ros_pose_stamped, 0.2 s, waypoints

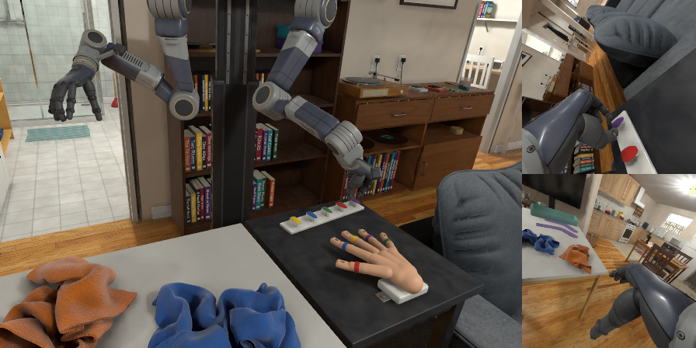R 227 -433 232, 36 15 -92, 87 -42 27, 96, tips 15 -12 123, 21 106 124, 4 106 125, -13 107 122, -28 104 102. L 359 296 42, -25 -5 -97, 38 -92 -5, 9, tips 15 -30 124, 15 -63 125, 6 -43 74, -10 -40 66, -21 -39 60. Base. Camera 1216 -168 510, -89 19 -41, 18 98 6
right_pose: {position: {x: 0.2269, y: -0.4326, z: 0.2325}, orientation: {x: 0.819, y: 0.539, z: 0.194, w: 0.037}}
right_gripper: {position: 0.0960}
right_thumb: {thumb_x: 0.0149, thumb_y: -0.0120, thumb_z: 0.1231}
right_index: {index_x: 0.0211, index_y: 0.1056, index_z: 0.1242}
right_middle: {middle_x: 0.0039, middle_y: 0.1063, middle_z: 0.1253}
right_ring: {ring_x: -0.0125, ring_y: 0.1067, ring_z: 0.1216}
right_little: {little_x: -0.0282, little_y: 0.1043, little_z: 0.1022}
left_pose: {position: {x: 0.3586, y: 0.2956, z: 0.0416}, orientation: {x: -0.972, y: -0.196, z: 0.128, w: 0.001}}
left_gripper: {position: 0.0086}
left_thumb: {thumb_x: 0.0147, thumb_y: -0.0298, thumb_z: 0.1240}
left_index: {index_x: 0.0152, index_y: -0.0634, index_z: 0.1251}
left_middle: {middle_x: 0.0063, middle_y: -0.0434, middle_z: 0.0741}
left_ring: {ring_x: -0.0100, ring_y: -0.0403, ring_z: 0.0659}
left_little: {little_x: -0.0214, little_y: -0.0390, little_z: 0.0597}
base: {forward: 0.0000, left: 0.0000, turn_left: 0.000}

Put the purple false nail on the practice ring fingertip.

right_pose: {position: {x: 0.2269, y: -0.4327, z: 0.2324}, orientation: {x: 0.818, y: 0.539, z: 0.195, w: 0.037}}
left_pose: {position: {x: 0.3583, y: 0.2953, z: 0.0344}, orientation: {x: -0.972, y: -0.196, z: 0.128, w: 0.000}}
left_gripper: {position: 0.0026}
left_thumb: {thumb_x: 0.0147, thumb_y: -0.0337, thumb_z: 0.1240}
left_index: {index_x: 0.0152, index_y: -0.0600, index_z: 0.1251}
left_middle: {middle_x: 0.0061, middle_y: -0.0436, middle_z: 0.0738}
left_ring: {ring_x: -0.0100, ring_y: -0.0403, ring_z: 0.0658}
left_little: {little_x: -0.0211, little_y: -0.0390, little_z: 0.0598}
